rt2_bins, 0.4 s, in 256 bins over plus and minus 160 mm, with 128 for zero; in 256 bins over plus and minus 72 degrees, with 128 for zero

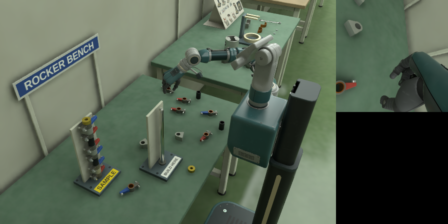R 553 -225 863, 27 -14 -95, 48 88 1, 24, tips 15 20 124, 15 74 125, 6 44 74, -10 40 66, -21 39 59. Base. Camera -131 974 1825, 39 -67 -63, -87 -50 0

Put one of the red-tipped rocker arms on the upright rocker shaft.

0 98 126 114 156 169 138 191 128 128 128 128 128 128 128 128 128 128 128 128 128 128 128 128 128 128
